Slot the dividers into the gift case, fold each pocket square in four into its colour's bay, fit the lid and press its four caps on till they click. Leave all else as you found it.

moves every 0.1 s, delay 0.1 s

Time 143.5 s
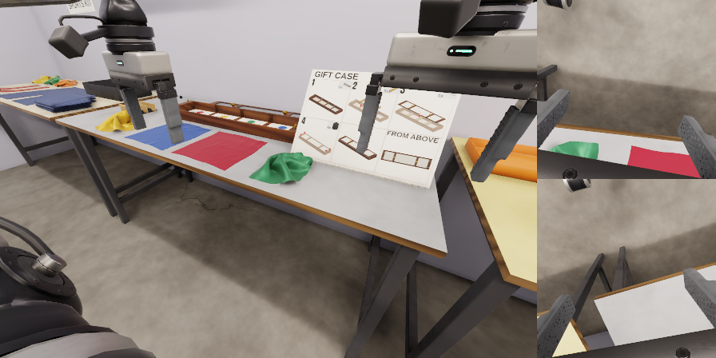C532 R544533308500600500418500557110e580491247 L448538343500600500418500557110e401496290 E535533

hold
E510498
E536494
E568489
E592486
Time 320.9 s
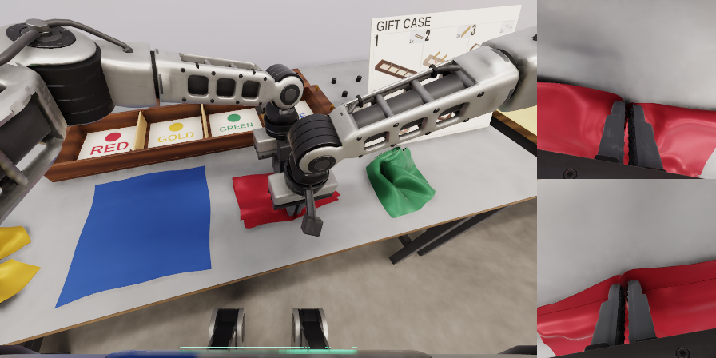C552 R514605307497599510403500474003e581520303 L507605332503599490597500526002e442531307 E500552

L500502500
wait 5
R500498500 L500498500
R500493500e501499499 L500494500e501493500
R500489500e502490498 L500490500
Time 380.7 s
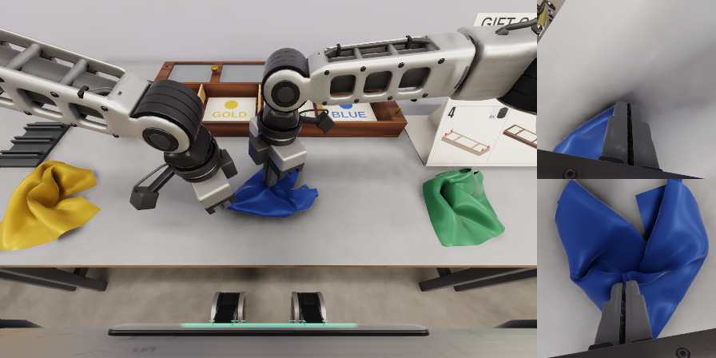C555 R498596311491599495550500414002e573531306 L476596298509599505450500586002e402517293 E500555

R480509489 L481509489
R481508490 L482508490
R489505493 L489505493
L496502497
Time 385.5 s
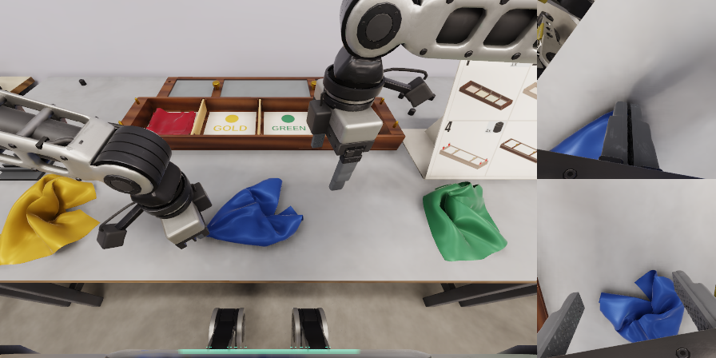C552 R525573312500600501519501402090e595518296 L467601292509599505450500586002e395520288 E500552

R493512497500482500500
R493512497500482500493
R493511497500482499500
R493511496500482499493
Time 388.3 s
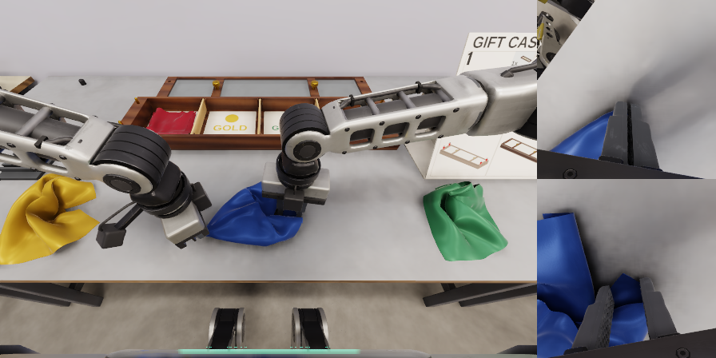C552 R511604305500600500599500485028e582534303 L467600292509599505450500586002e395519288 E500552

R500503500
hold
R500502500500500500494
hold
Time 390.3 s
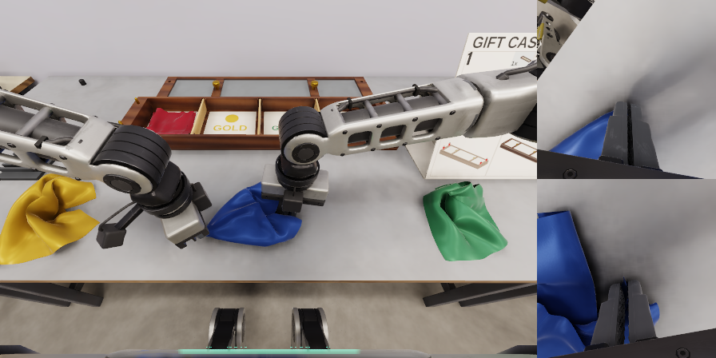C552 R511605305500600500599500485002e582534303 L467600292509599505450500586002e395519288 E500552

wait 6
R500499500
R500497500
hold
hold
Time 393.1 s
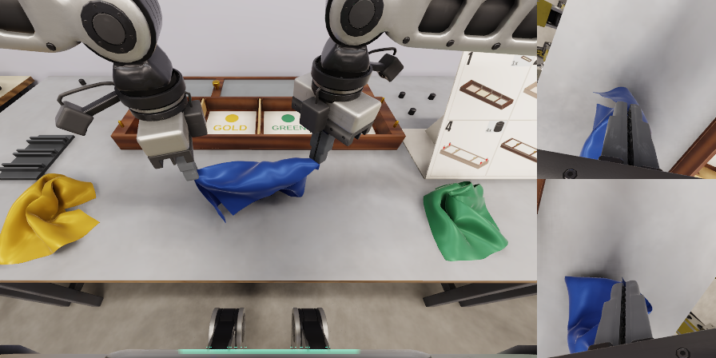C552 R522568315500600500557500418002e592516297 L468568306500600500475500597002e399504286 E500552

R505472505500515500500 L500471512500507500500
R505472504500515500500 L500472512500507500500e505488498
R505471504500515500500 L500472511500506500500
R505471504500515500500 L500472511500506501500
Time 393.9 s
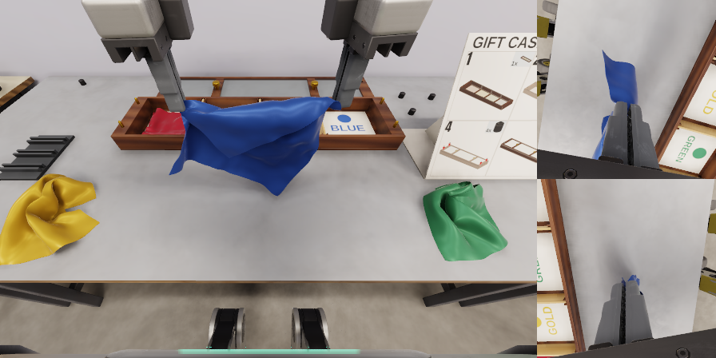C552 R527543319500600500514500401002e592504293 L468543317500600500494500600002e404496285 E500552

R505473504500514500500 L500474511500506500500
R503484502500508500500 L500484507
L500495502501501500500
hold
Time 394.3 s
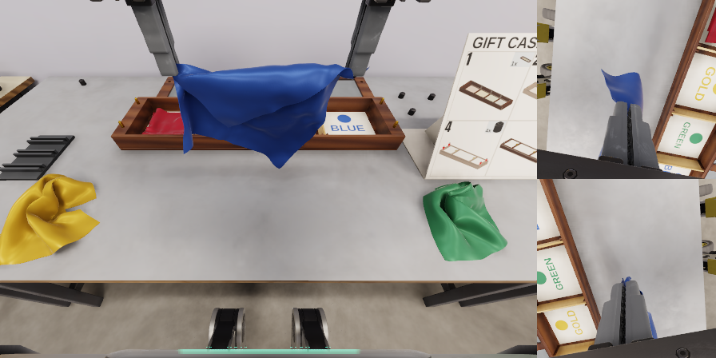C552 R528536320500600500501500400002e591500292 L468535320500600500500500600002e406494285 E500552

hold
hold
R500500501500501500500
hold
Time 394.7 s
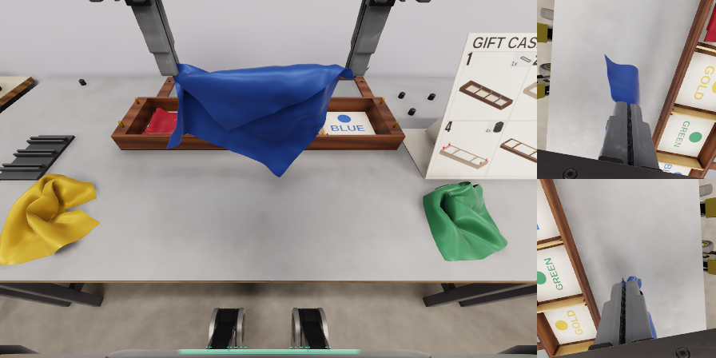C552 R528536320500600500500500400002e591500292 L468536320500600500500500600002e406494285 E500552

R500500500
hold
hold
hold
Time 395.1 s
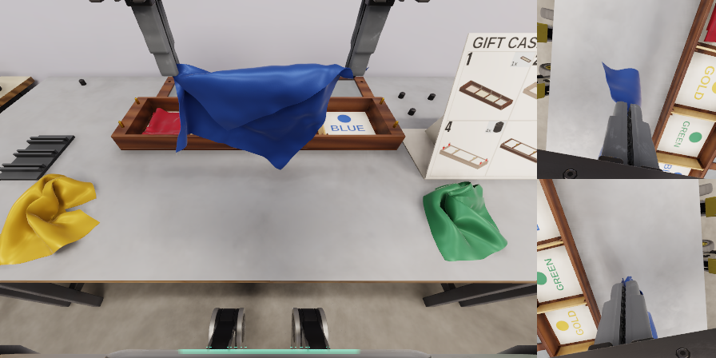C552 R528536320500600500500500400002e591500292 L468536320500600500500500600002e406494285 E500552

hold
hold
hold
hold
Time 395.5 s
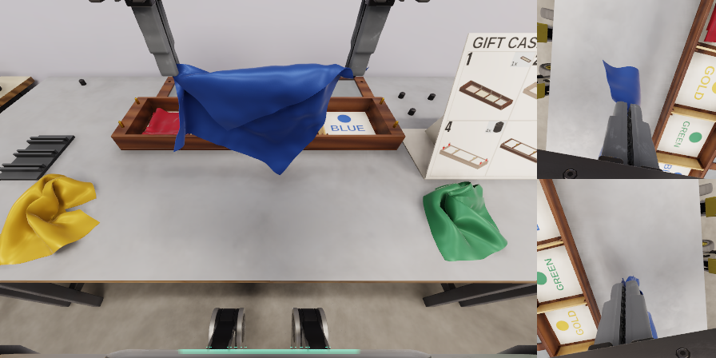C552 R528536320500600500500500400002e591500292 L468536320500600500500500600002e406494285 E500552

hold
hold
hold
hold
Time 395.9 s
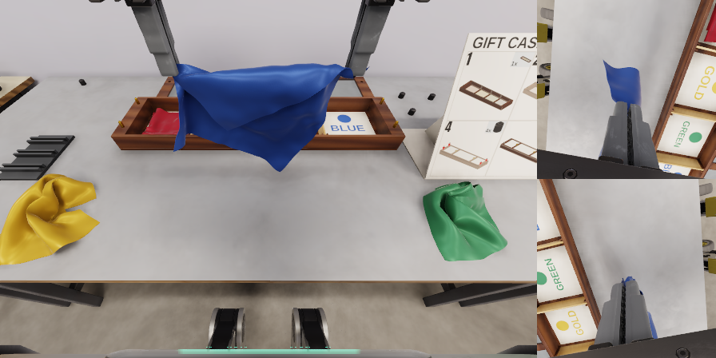C552 R528536320500600500500500400002e591500292 L468536320500600500500500600002e406494285 E500552

R500503486496500500500 L500502487496500500500e498498497
R500505473493500500500 L500505473493500500500e495499495
R500505468492500500500 L500506467492500500500e493501495
R499505468491500500500 L499506468491500500500e493503497
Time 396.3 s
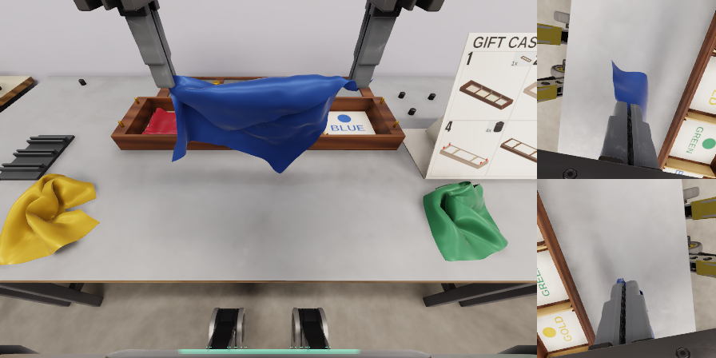C552 R528537311500600492500492400002e593501291 L468537310500600492500508600002e404494284 E500552

R499506468491500500500 L499506469491500500500e494502497
R500506468491500500500 L500506468491500500500
R500506468491500500500 L500505468491500500500
R500506468491500500500 L500505469491500500500
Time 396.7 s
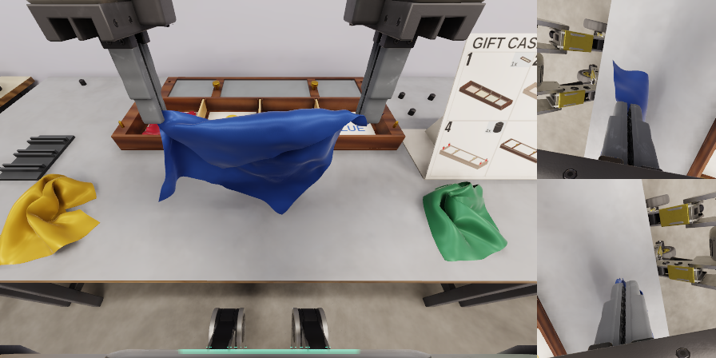C552 R528540297500598479500479402002e596503290 L468540296500598479500521598002e401496282 E500552

R500506468491500500500e505501497 L500506469491500500500
R500505468491500500500e504500497 L500506468491500500500
R499505468491500500500e504502498 L500505468491500500500
R499506472492500500500 L500506471492501500500
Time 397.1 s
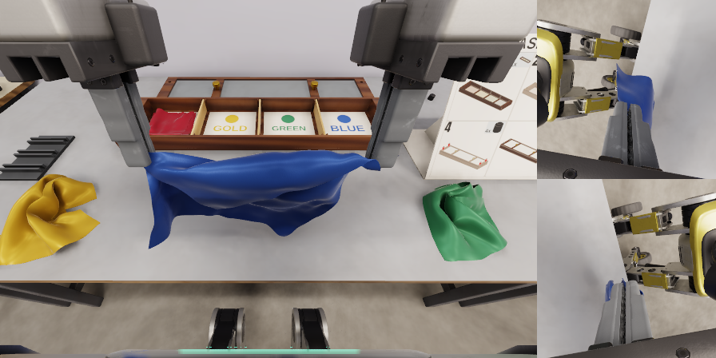C552 R528543282500594467500467406002e598503289 L468543282500594467500533594002e398497281 E500552

R500510486495500500500 L500511486495501500500
R500515501 L500515501e499504502
R500517509 L500517508
R500517510 L500517510
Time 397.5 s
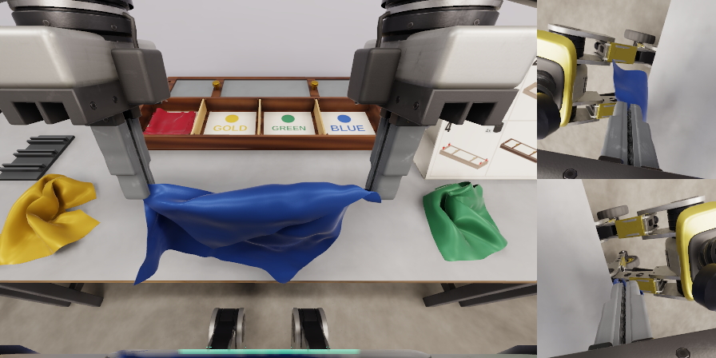C552 R528548280500593462500462407002e598507290 L468548280500593462500538593002e398499282 E500552

R500518515 L500518515
R500520520 L500519520
R500520522 L500520522
R500520522501500500500 L500521522501500500500
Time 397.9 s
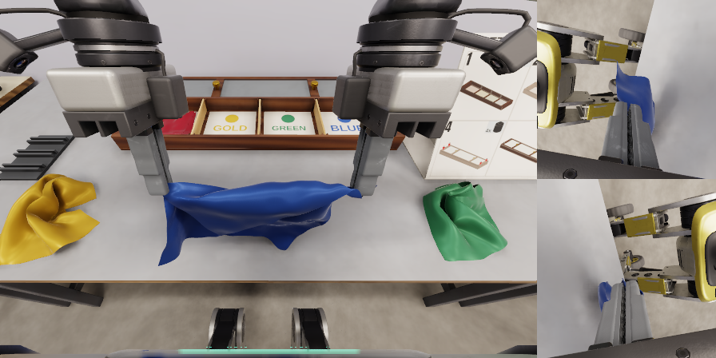C552 R528557288500593462500462407002e598512292 L468557288500593462500538593002e399504286 E500552

R501520522e497507504 L500520522
R500520522 L500520522
R500520522501500500500 L500520522501500500500e506506507
R500520522 L500521522
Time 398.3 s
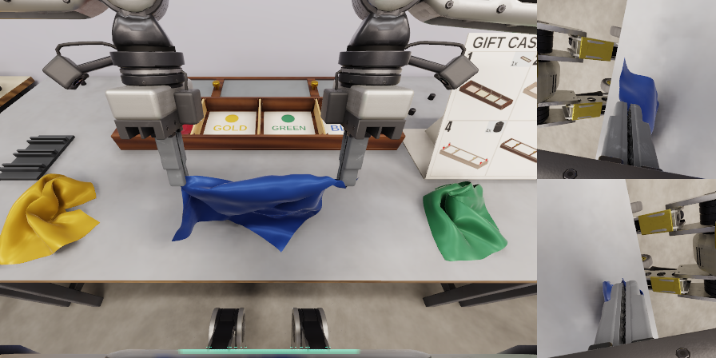C552 R528566298500593463500463407002e596516295 L468566297500593463500537593002e402508290 E500552

R500520522 L500520522
R500521522501500500500 L500520522501500500500
R500520522 L500520522
R500520522501500500500 L500520522
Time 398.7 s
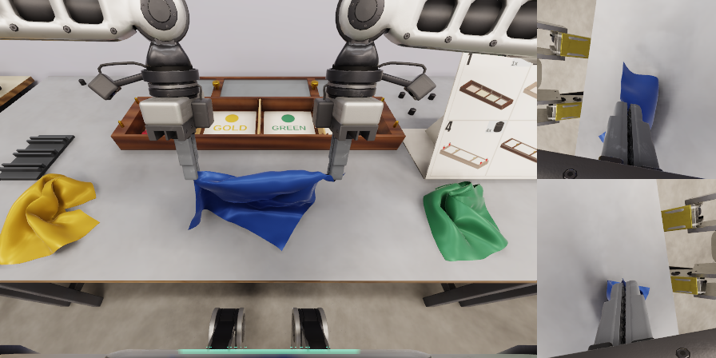C552 R528575308500593464500464407002e593521297 L468575307500593464500536593002e405513293 E500552

R500520521 L500520522501500500500
R501520522501500500500 L500520522
R501520522e491507505 L500520522e510509508
R500520522501500500500e490506506 L500520522501500500500e511506507
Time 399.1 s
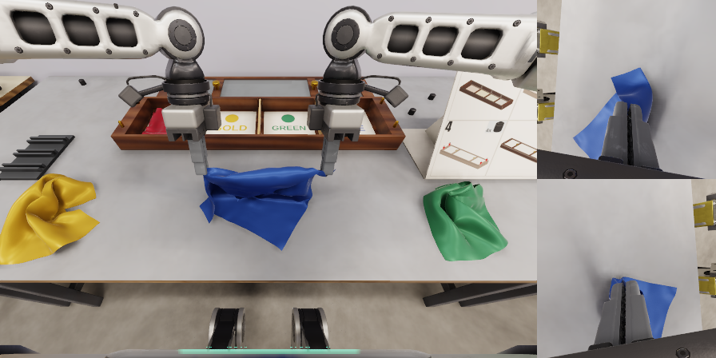C552 R528584317500593464500464407002e589525300 L468584317500593464500536593002e409518297 E500552

R500520522 L500520522
R500520521 L501520521501500500500
R500519520501500500500 L500519520
R500517519 L500517520502500500500
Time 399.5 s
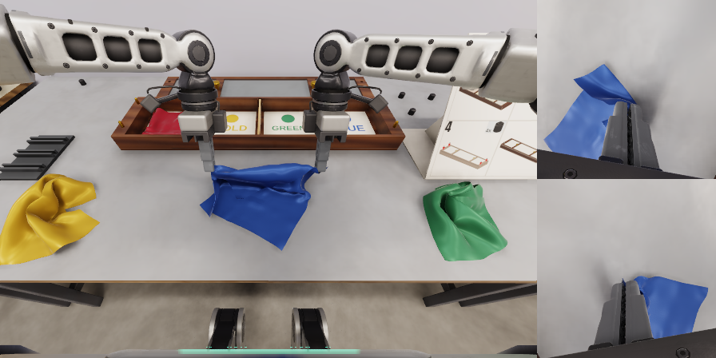C552 R528592327500594465500465406002e584530302 L468593327500594465500535594002e415523301 E500552

R500515518502500500500 L500515519503500500500
R500514518504500500500 L500514517503500500500
R500513517504500500500 L500513516504500500500
R500511516504500500500 L500511516504500500500
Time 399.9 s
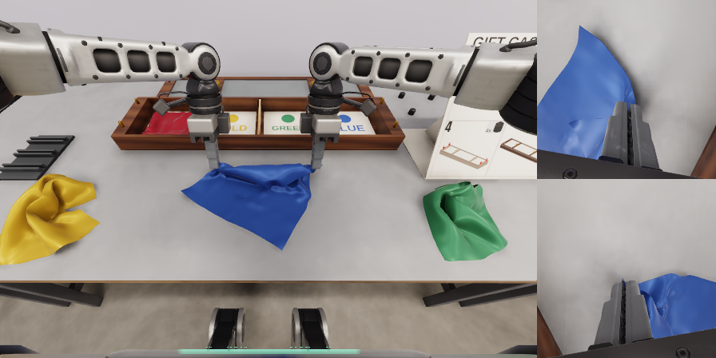C552 R528599335500595469500469405002e580533304 L468599334500595469500531595002e418527302 E500552

R500511515504500500500 L500510516504500500500
R500510514504500500528 L501510514504500500528
R500506509 L500506508
hold
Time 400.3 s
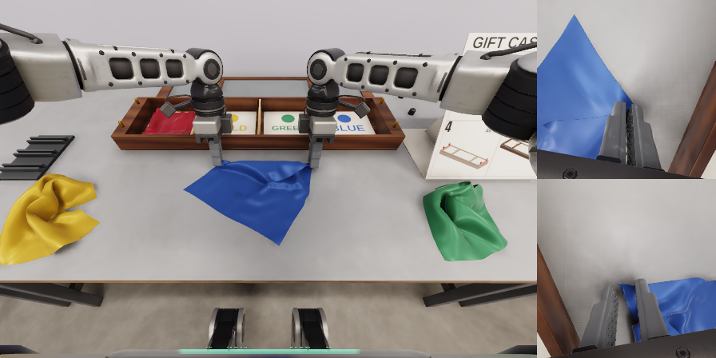C552 R528603340500596473500473404030e577535305 L468603340500596474500526596030e421529303 E500552

L500500500
hold
hold
R500497500501500500500 L500498500501500500500
R500484500504500500500e507487498 L500485500504500500500e495486498
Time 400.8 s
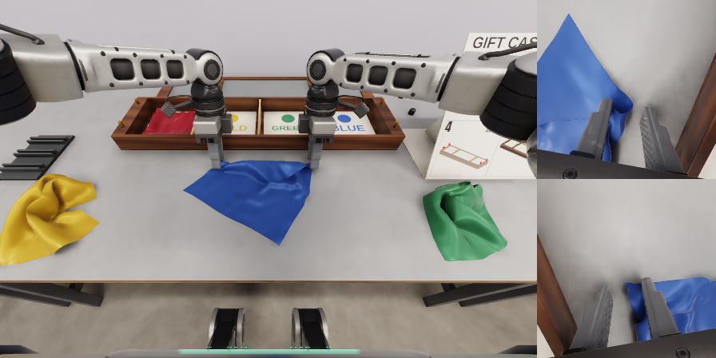C552 R528602340500597474500474403030e578535305 L468602340500597474500526597030e421529303 E500552

R500471500507500500500 L500471500507499500500
R500465499508500500500 L500464500508499500500
R500467500507500500500 L500466500507500500500
R500479500504501500500 L500479500
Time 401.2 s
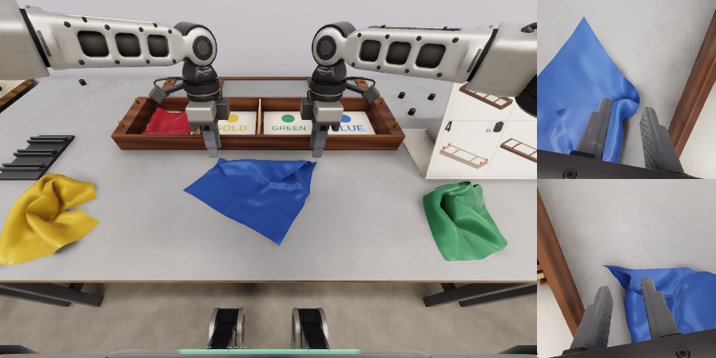C552 R528589340500599485501485401030e583526303 L468589340500599485500515599030e416519301 E500552

L500494500501500500500
hold
hold
hold
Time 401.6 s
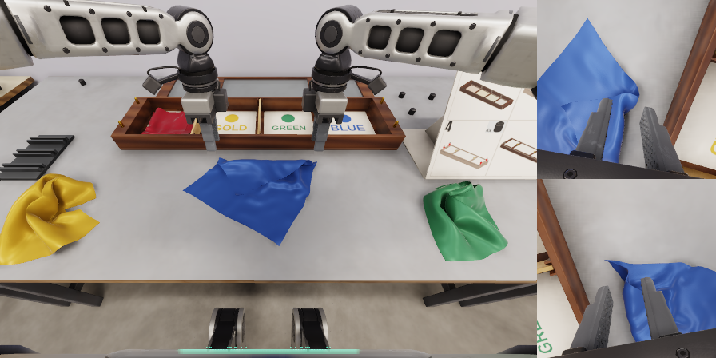C552 R528587340500599486500486401030e583525303 L468587340500599486500514599030e415518300 E500552

hold
R492503486501504500500e504497498 L496503494501505499500
R485506471503509499503e508495496 L493505489503510499503
R483506465503512499500e506496497 L491506487503512499500
R482506466503512499500 L491507488503512499500
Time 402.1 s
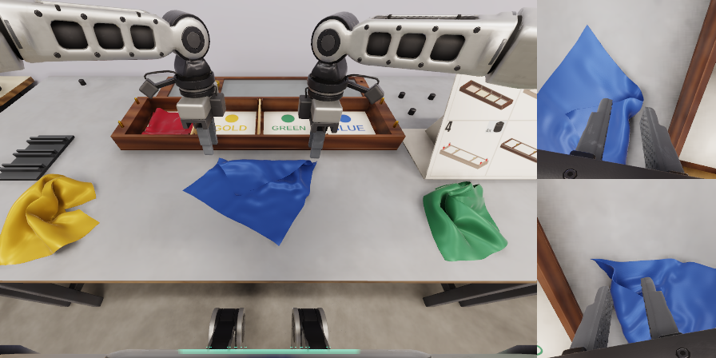C552 R524589332500599489491489401033e585524302 L466588337500599489509511599033e411519298 E500552

R482506466502512499500 L491507488503512499500e486498492
R482506466502512500500 L491506487503511499500
R483507466503511500500 L491506488503511500500
R483507466503511499503 L491507488502512500503
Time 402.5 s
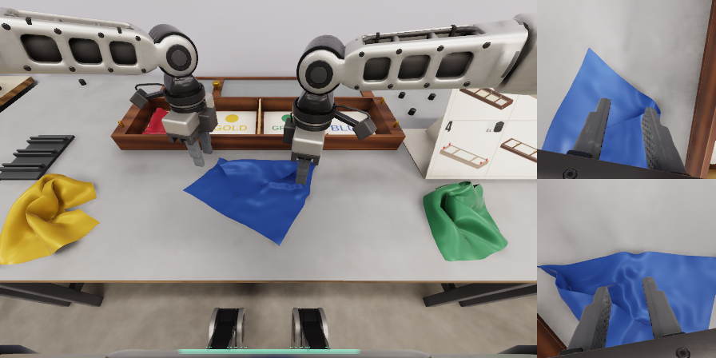C552 R516591317499600493473493404033e584523302 L462591331500600494527506596033e404518294 E500552

R483507467502512499500 L491507488502512499500
R484508468502512500500 L492508488503511499500
R485511472503512500500 L493511490503511499500
R487514476502511499500 L494514491503511499500
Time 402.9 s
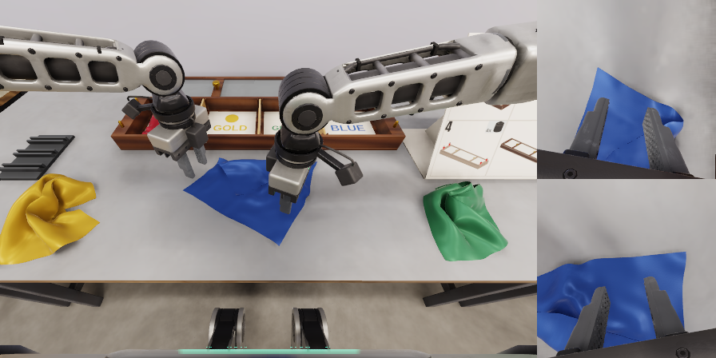C552 R509595302499600498456498410036e578524304 L458595326500600498544502590036e399520291 E500552

R491516482501507499500e485505505 L496516493502507500500
R494516487e489506503 L497516495500502500500
R496514493e494507502 L498514498e502504502
R498511497 L499511499
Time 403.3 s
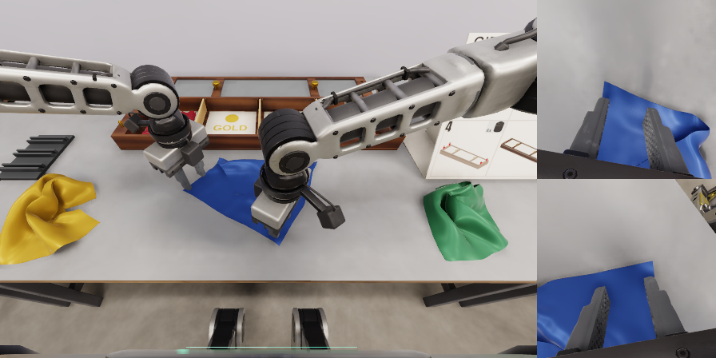C552 R505601295501600500449500414036e573526306 L456601323500600500551500586036e397522290 E500552

R499508499 L500508500
R500507500 L500508499
R500504500
hold
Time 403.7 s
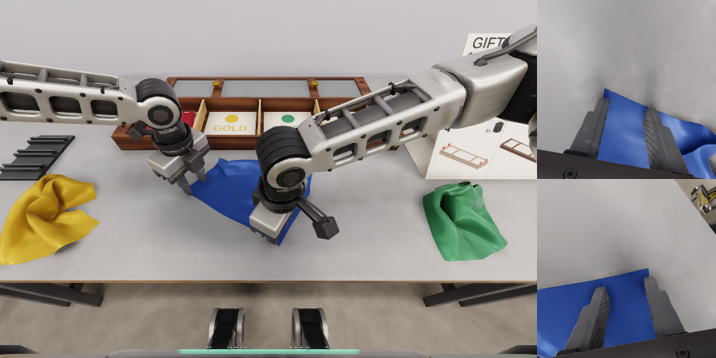C552 R505605295500600500449500414036e572529306 L456605324500600500551500586036e398524290 E500552

hold
R501502500500500500493 L500503500500500500494
hold
hold
hold
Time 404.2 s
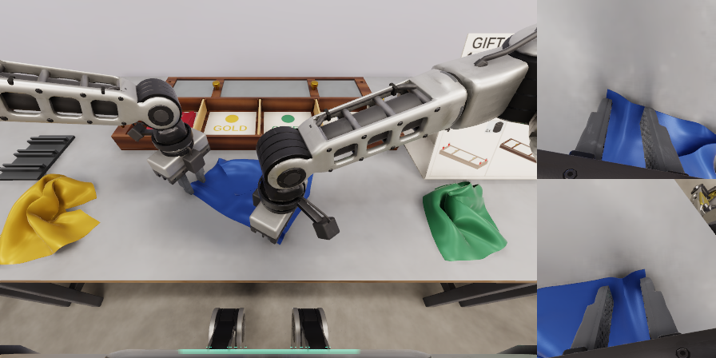C552 R505605295500600500449500414029e573529306 L456605324500600500551500586030e398524290 E500552

R500502501500500500494 L500503500500500500493
hold
hold
hold
R501502500500500500494 L500503500500500500494
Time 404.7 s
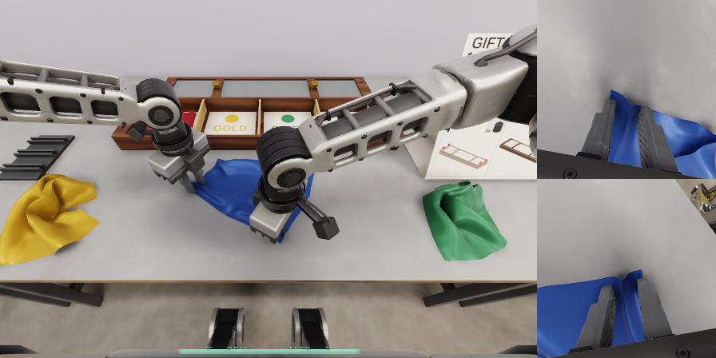C552 R504605295500600500449500414023e573529306 L456605324500600500551500586023e398524291 E500552

hold
hold
hold
R501502500499500500494 L500503500500500500494
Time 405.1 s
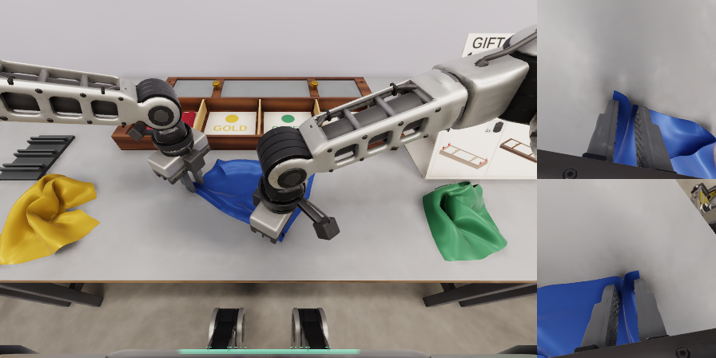C552 R505605295500600501449500414017e573529306 L456605324500600500551500586018e398524290 E500552

hold
hold
R500502500500500499500
R500502500500500499496 L500503500499500500496
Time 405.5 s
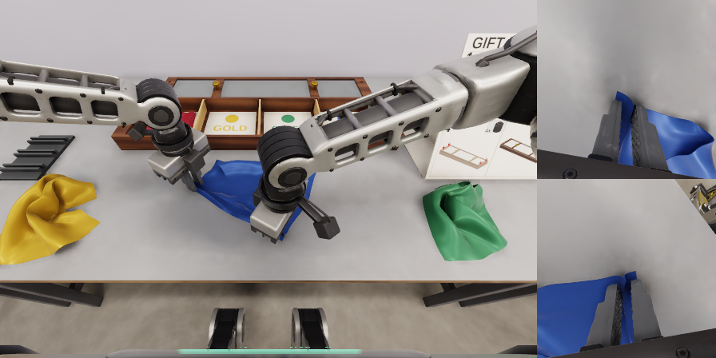C552 R505605295500600500449500414012e573529306 L456605324500600501551500586012e398524291 E500552

hold
L500503500500500500500
R501502500
R501502500500500500495 L500503500500500500495
